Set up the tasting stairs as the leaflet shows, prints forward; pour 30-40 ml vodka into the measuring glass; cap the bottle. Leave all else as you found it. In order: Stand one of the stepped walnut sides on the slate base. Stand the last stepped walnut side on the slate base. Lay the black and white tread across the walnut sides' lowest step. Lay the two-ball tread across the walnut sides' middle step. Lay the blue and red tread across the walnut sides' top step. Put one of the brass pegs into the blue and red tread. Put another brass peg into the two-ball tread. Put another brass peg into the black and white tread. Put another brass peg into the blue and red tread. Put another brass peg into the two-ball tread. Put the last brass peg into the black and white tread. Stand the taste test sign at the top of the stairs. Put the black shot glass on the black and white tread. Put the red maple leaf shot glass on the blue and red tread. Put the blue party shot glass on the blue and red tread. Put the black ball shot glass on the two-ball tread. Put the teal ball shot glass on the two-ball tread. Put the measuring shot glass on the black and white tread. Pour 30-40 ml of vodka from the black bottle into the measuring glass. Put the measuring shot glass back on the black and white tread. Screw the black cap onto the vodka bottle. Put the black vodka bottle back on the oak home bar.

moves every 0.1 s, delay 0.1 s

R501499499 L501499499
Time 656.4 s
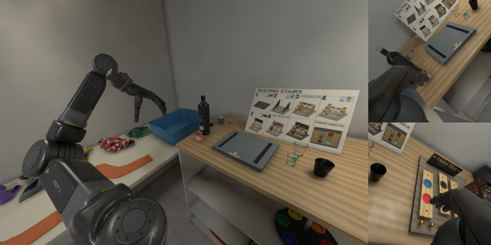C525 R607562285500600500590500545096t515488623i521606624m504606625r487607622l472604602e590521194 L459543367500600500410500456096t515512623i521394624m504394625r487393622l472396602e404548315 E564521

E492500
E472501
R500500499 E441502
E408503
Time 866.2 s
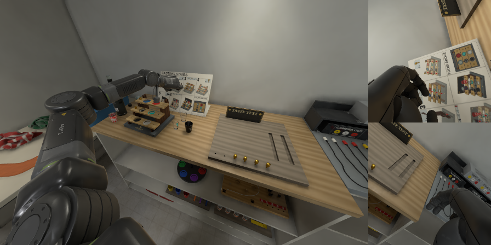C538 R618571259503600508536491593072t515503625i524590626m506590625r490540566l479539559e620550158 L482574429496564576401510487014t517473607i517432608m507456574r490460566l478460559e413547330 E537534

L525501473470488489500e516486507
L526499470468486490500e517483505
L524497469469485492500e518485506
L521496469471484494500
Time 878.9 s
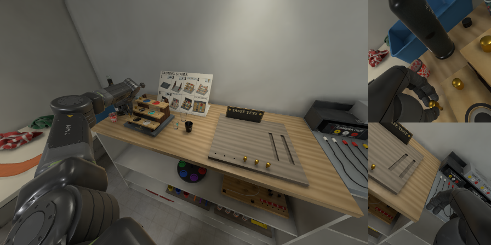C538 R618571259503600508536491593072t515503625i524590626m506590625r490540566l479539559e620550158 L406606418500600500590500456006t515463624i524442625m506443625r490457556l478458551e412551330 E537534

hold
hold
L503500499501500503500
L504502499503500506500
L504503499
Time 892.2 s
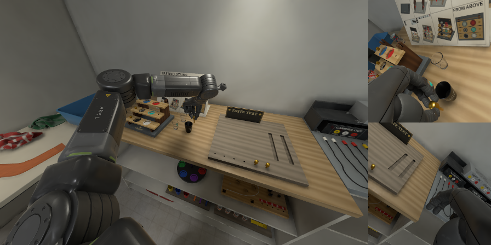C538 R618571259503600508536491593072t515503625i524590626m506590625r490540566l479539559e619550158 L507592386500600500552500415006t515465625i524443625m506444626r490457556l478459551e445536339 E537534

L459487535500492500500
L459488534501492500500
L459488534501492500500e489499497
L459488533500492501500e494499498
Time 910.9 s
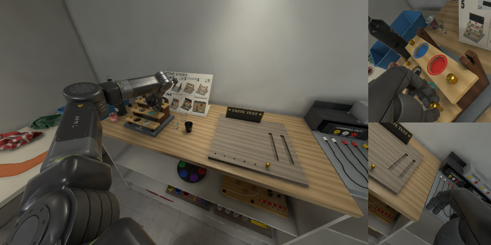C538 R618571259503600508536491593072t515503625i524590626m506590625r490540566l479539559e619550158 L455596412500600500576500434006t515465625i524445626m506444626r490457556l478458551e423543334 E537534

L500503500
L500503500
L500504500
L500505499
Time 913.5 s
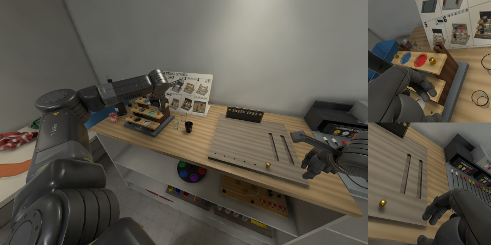C538 R596596309501600502567498574024t516527624i524566625m506566625r490540566l479539559e622539222 L467588394501600503536502407027t515474625i524432626m506433625r490459563l479460557e409546326 E537534

R482521541500509501500e475511549 L526484460502530500500
R486524532500507501500 L526486459502530500500r500500502
R490523522500505500500 L526484460501531500500r500501501
R496515510 L526484460501531500500
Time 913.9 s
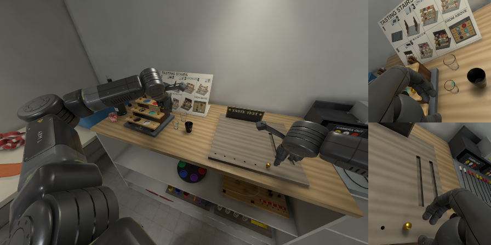C538 R589607326500600500576500565025t515527624i524566625m506566625r490540566l478539560e612544242 L478582377502600505492505400026t515474625i524433626m506433625r490459565l478461559e402548321 E537534

R499505502 L526484460501530500500
L526485460501530499500
L526485460501530499500
L526484461502530499500
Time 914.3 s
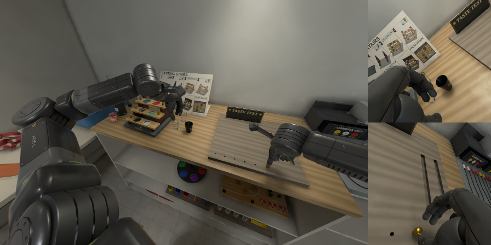C538 R587611329500600500577500564025t515527624i524567625m506566625r490540566l478539560e609547246 L488577363504600505455506411026t515474625i524433626m506433625r490460566l478461559e400549319 E537534

L524485464502529500500
L516490476501519500500
hold
hold
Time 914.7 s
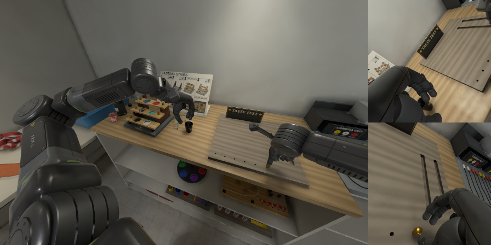C538 R588611329500600500577500564025t515527624i524567625m506566625r490540566l478539560e609547246 L498571348506600506422509438026t515474625i524433626m506433625r490460566l478461559e401547320 E537534

hold
hold
hold
R501498498
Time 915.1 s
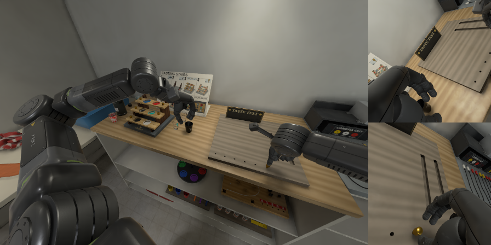C538 R587611329500600500577500564025t515527624i524567625m506566625r490540566l478539560e609547246 L498571348507600506422509438026t515474625i524433626m506433625r490460566l478461559e401547320 E537534

L501499497
hold
R500499498 L500499498
hold
hold
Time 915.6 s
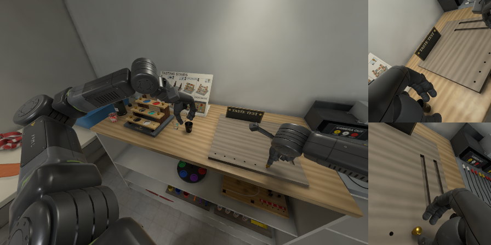C538 R588611328500600500577500564025t515527624i524567625m506566625r490540566l478539560e610546246 L498571348507600506422509438026t515474625i524433626m506433625r490460566l478461559e401547320 E537534

R499508499
R499516499
R499519499
R500513499
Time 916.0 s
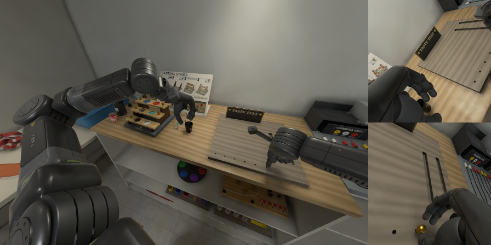C538 R587615328500600500577500564025t515527624i524567625m506566625r490540566l478539560e609548246 L498571348507600506422509438026t515474625i524433626m506433625r490460566l478461559e401547320 E537534

R500507499
hold
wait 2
Rt500504500i500496500m500495500
hold
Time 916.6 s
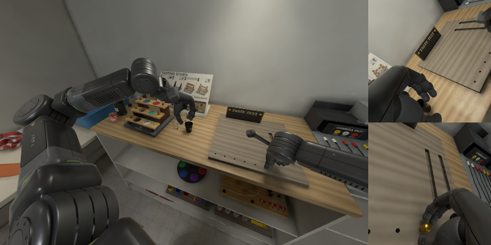C538 R587618329500600500577500564025t515527624i524567625m506566625r490540566l478539560e609551247 L498571348507600506422509438026t515474625i524433626m506433625r490460566l478461559e401547320 E537534

Rt500504500i500495500
Rt500504500i500495500m500495500
Ri500495500m500495500
Rt500504500i500495500m500495500
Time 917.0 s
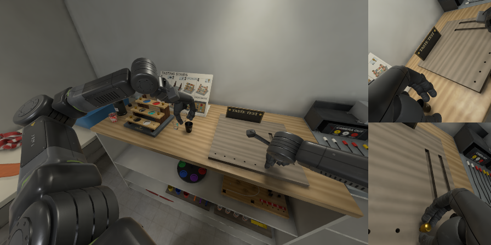C538 R587618329500600500577500564015t515531624i524561625m506561625r490540566l478539560e609551247 L498571348507600506422509438026t515474625i524433626m506433625r490460566l478461559e401547320 E537534

Rt500504500i500495500m500495500
Rt500499500i500495500m500499500
Rt500502499i500499499m500499499
Rt501509497i499497498m500497498r500500498l501501498
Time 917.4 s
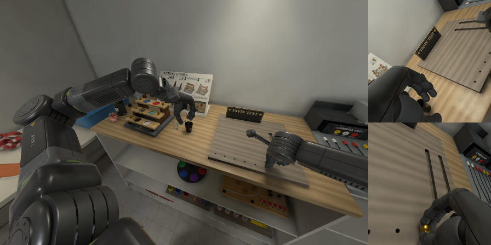C538 R587618329500600500577500564009t515533625i524557626m506557626r490540566l478539560e609551247 L498571348507600506422509438026t515474625i524433626m506433625r490460566l478461559e401547320 E537534

Rt502515496i499496498m499495498r500500497
Rt501511497i499496499l501501497
R500495498t501509498r500500497l501500497
R500489498t501507498i498494498r500500497
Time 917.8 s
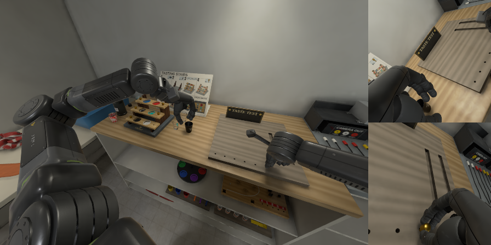C538 R587618329500600500577500564006t515536624i524558626m506556625r490540564l479540558e609551247 L498571348507600506422509438026t515474625i524433626m506433625r490460566l478461559e401547320 E537534

R500483499l500500498e499487499
R500482499r500500497l500500498e499488499
R500481499e499489499
R501482498t500509497r500501497l500501498
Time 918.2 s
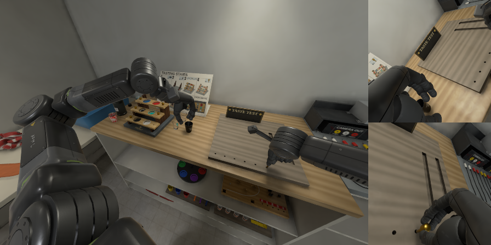C538 R587613328500600500577500564007t515535624i523557626m505556625r490540561l479540555e609547246 L498571348507600506422509438026t515474625i524433626m506433625r490460566l478461559e401547320 E537534

R496478493
R486471482
R479464474r500501498l500501498
R476462471i499493497
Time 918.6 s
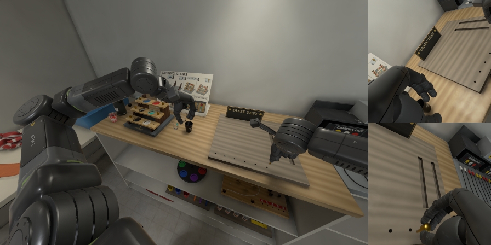C538 R585604325500600500577500564006t515535624i523557626m505556625r490541558l478541553e610542244 L498571348507600506422509438026t515474625i524433626m506433625r490460566l478461559e401547320 E537534

R482471477t501511496m500495497r500501498e499481493
R491486488t501512496i499492497r500501499e498488497
hold
hold
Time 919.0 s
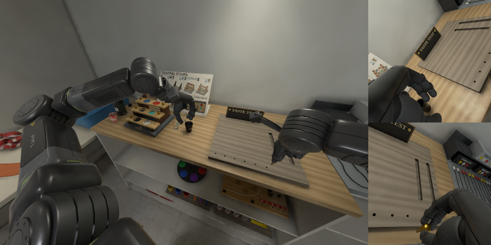C538 R578592317500600501577499564006t515535624i524557625m505555625r490542556l478542551e610535241 L498571348507600506422509438026t515474625i524433626m506433625r490460566l478461559e402547320 E537534

R501499499
B501502503
B503508510
B505515522
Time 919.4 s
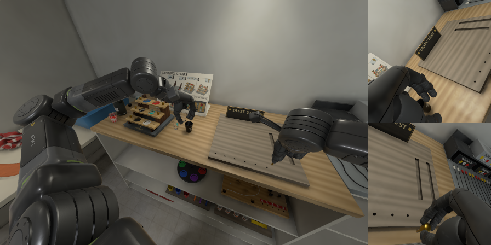C538 R578592317500600500577500564006t515535624i524556625m505556625r490542556l478542551e610535241 L498571348507600506422509438026t515474625i524433626m506433625r490460566l478461559e401547320 E537534

B508524534
B510532546
B512539555
B514544563
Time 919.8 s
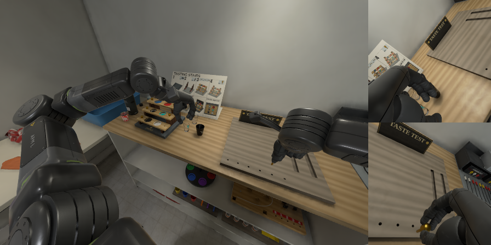C537 R577592317500600500577500564006t515535624i524556625m505556625r490542556l478542551e609535242 L498570348506600506422509438026t515474625i524433626m506433625r490460566l478461559e400547321 E537534

B515549570
B515552575
B516555578
B516556579
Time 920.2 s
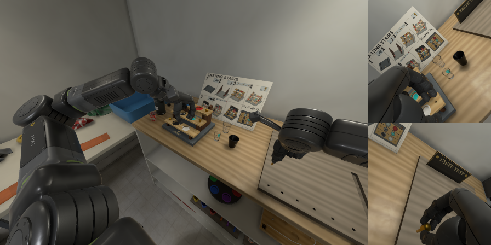C538 R577593317500600500577500564006t515535624i524556625m505556625r490542556l478542551e609535241 L498571348507600506422509438026t515474625i524433626m506433625r490460566l478461559e401547320 E537534

B516556579
B516555578
B515551573
B514547567
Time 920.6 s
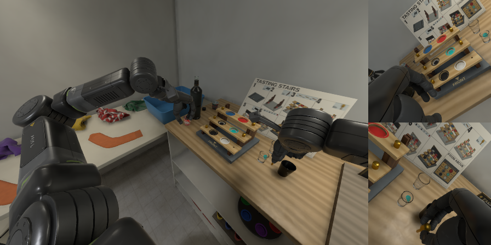C538 R577592317500600500577500564006t515535624i524556625m505556625r490542556l478542551e610534240 L498571347507600505422509438026t515474625i524433626m506433625r490460566l478461559e401547319 E537534

B513541559
B511534549
B509527539
B507520529
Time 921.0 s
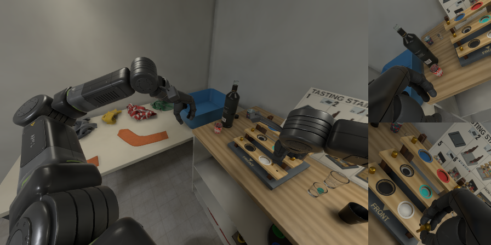C538 R578592316500600500577500564006t515535624i524556625m505556625r490542556l478542551e611534239 L499571347507600505422509438026t515474625i524433626m506433625r490460566l478461559e402547319 E537534

B504511517
hold
hold
hold
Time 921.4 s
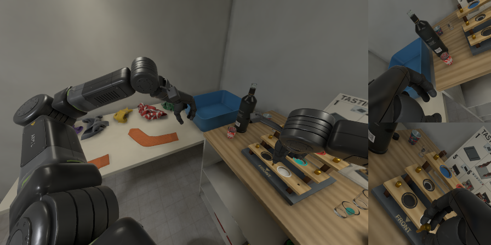C538 R578592316500600500577500564006t515535624i524556625m505556625r490542556l478542551e611534239 L499571347507600505422509438026t515474625i524433626m506433625r490460566l478461559e402547319 E537534

hold
hold
R498499501
hold
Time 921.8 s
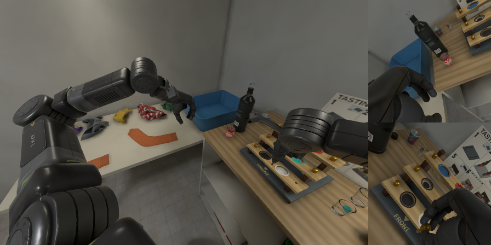C538 R578592317500600500577500564006t515535624i524556625m505556625r490542556l478542551e610535241 L498571348507600506422509438026t515474625i524433626m506433625r490460566l478461559e401547320 E537534

hold
Ri498492497m501495498r499501499
hold
E499500
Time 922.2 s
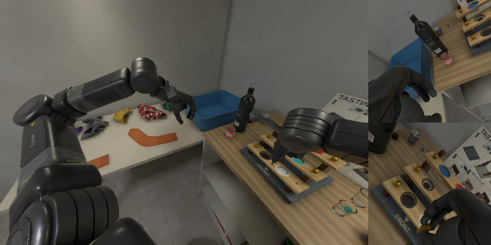C538 R578592317500600500577500564006t515535624i524556625m506556625r490543556l478542551e610535241 L498571348507600506422509438026t515474625i524433626m506433625r490460566l478461559e401547320 E537534

E488502
E465506
E432511
E400516
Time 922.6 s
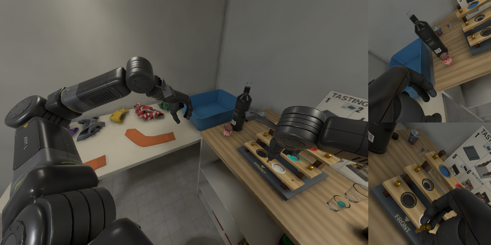C538 R573592320500600500574500567006t515535624i524556625m507556625r489543556l478542551e609534246 L493570347507600506425509435026t515474625i524433626m506433625r490460566l478461559e397547315 E535535

E372520
E354523
E348524
E353523
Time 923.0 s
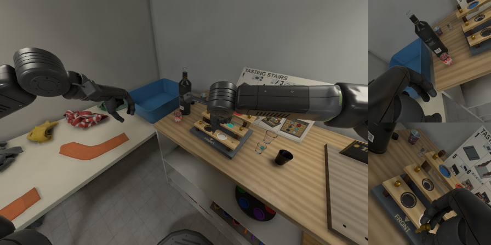C542 R531591342500600500542500591006t515535624i524556625m507556625r489543556l478542551e593533288 L446569335504600508456509410026t515474625i524433626m506433625r490460566l478461559e370545268 E512538

E369521
E394517
E428512
hold
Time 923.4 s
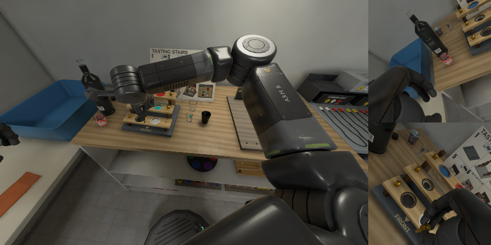C547 R459588340500600500482500598006t515535624i524556625m507556625r489543556l478542551e541531331 L393567285498600509516509402026t515474625i524433626m506433625r490460566l478461559e370543187 E476544

hold
hold
hold
hold
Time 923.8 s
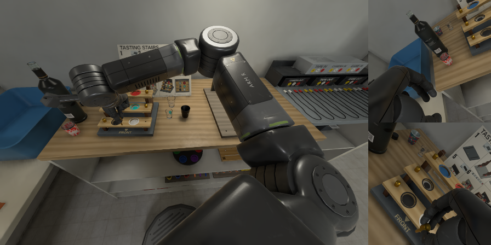C549 R438588330500600500464500593006t515535624i524556625m507556625r489543556l478542551e521530337 L384566265497600508534509406026t515474625i524433626m506433625r490460566l478461559e380543164 E466546

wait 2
R505500504500511500500
R509502508500522500500
R511503509500528500500
R511503509500528500500
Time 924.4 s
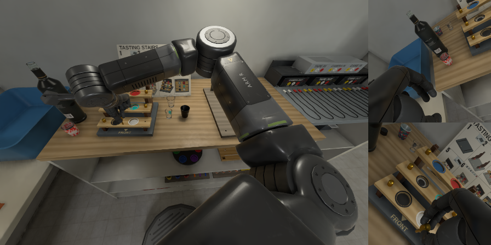C549 R440588332500600500478500598006t515535624i524556625m507556625r489543556l478542551e519530336 L384566265497600508534509406026t515474625i524433626m506433625r490460566l478461559e380543164 E466546

R511503509500528500500e487500495
R512503510500527500500t502512497i497491497e488493493
R512503510501528500500e488491492
R511503509500528500500e488495493
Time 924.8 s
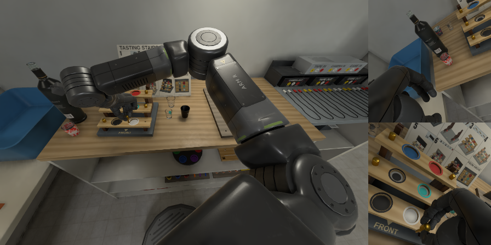C549 R444590336500600500519500598006t515535624i524556625m507556625r489543556l478542551e514530334 L384566265497600508534509406026t515474625i524433626m506433625r490460566l478461559e380543164 E466546

R511503509500528500500e487494492
R511503510500527500500e489495493
R511502510500527500500e489493492
R511502510500528500500e490495493
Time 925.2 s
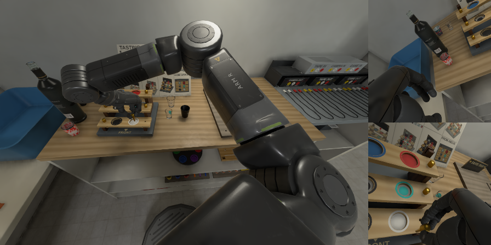C549 R448592340500600500556500583007t515535624i523557625m507556625r489543556l478542551e510527332 L384566265497600508534509406026t515474625i524433626m506433625r490460566l478461559e380543164 E466546

R511502509500527500500e491499495
R512504509500527500500e492500496
R512504509500527500500e492502497
R511504509500526500500
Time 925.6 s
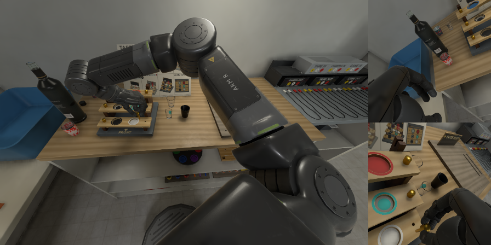C549 R452594344500600500584500555007t515535624i523557625m507556625r489543556l478542551e507526329 L384566265497600508534509406026t515474625i524433626m506433625r490460566l478461559e380543164 E466546

R508510506500519500500
R505513504500510500500
R503509501
hold
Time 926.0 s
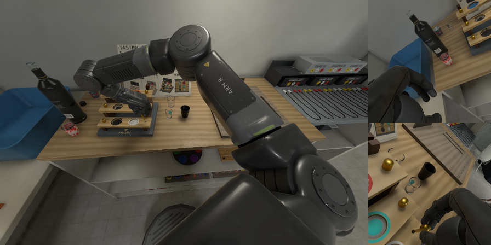C549 R455598346500600500596500529007t515535624i523557625m507556625r489543556l478542551e505530330 L384566265497600508534509406026t515474625i524433626m506433625r490460566l478461559e380543164 E466546

hold
R500501500
R499503501
R500504500
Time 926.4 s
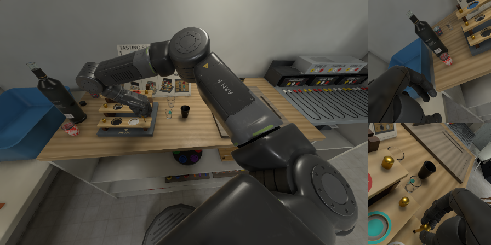C549 R455599347500600500596500529007t515535624i523557625m507556625r489543556l478542551e505531330 L384566265497600508534509406026t515474625i524433626m506433625r490460566l478461559e380543164 E466546

R502502499
R503501499
R503501499
hold
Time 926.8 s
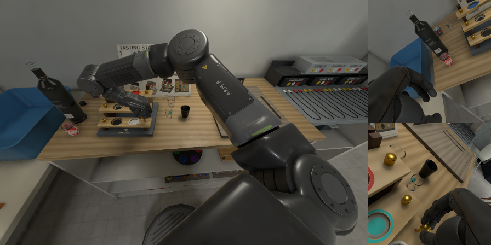C549 R455600347500600500596500529007t515535624i523557625m507556625r489543556l478542551e505532330 L384566265497600508534509406026t515474625i524433626m506433625r490460566l478461559e380543164 E466546

R502501500
R501501500
R501502500
hold
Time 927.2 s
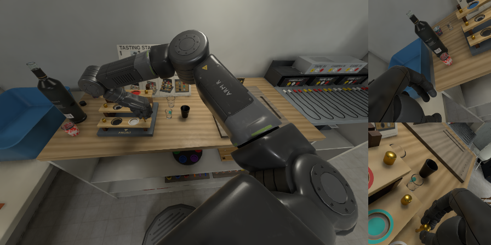C549 R455601347500600500596500529007t515535624i523557625m507556625r489543556l478542551e505532330 L384566265497600508534509406026t515474625i524433626m506433625r490460566l478461559e380543164 E466546

hold
hold
R501500500499500501500
R501501500498500501500
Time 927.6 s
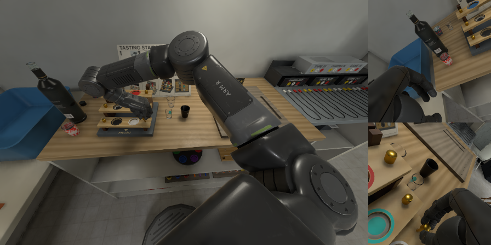C549 R455602347500600500596500529007t515535624i523557625m507556625r489543556l478542551e505532330 L384566265497600508534509406026t515474625i524433626m506433625r490460566l478461559e380543164 E466546

R501503500
R501503500
R501504500500500501500
R501504500t501512496i499492497
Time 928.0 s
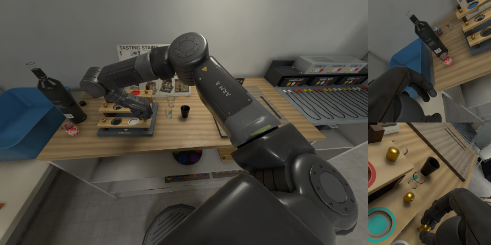C549 R455603347499600498596501529007t515535624i523557625m507556625r489543556l478542551e505533331 L384566265497600508534509406026t515474625i524433626m506433625r490460566l478461559e380543164 E466546

R501505500
R501508500
R501510500
R501510500
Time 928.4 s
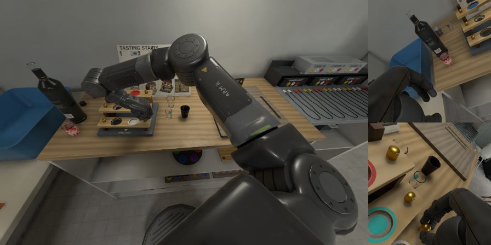C549 R455604347498600499596502529006t515535624i524556625m507556625r489543556l478542551e505534331 L384566265497600508534509406026t515474625i524433626m506433625r490460566l478461559e380543164 E466546

R501507500
R501506500
R501506500t502513496m499497499
hold
